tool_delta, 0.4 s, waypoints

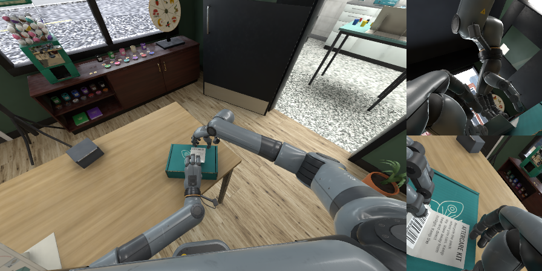R -5 636 461, 7 100 -4, -93 8 37, 48, tips 17 16 123, 27 82 125, 6 79 125, -15 78 121. L -33 613 352, -4 48 87, 4 88 -48, 18, tips 18 -29 124, 25 -64 125, 6 -64 125, -14 -64 121. Base. Head -6 50. Camera 735, 0 77 64, 100 0 0

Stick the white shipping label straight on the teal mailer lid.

R500497496502500501499t500500500i500498500m500500500r500500500 L419481480490515509497t500496499i500500500m500500500r500500500 B500500500
